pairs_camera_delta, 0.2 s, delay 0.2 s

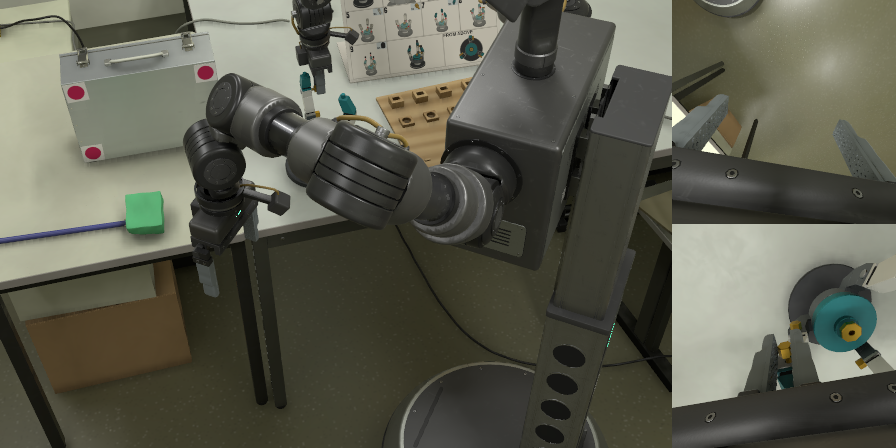R -38 -323 2163, 6 69 72, 24 69 -68, 15. L -154 53 1370, 3 70 71, -42 66 -63, 110. Base. Camera 1494, -3 -70 -71

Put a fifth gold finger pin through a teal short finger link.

R: position x=+3 y=+0 z=+1 rotation rx=-0.9 ry=-1.5 rz=+0.9 grip=+40 | L: position x=+0 y=+0 z=+0 | base forward=+0 left=+0 turn_left=+0.0
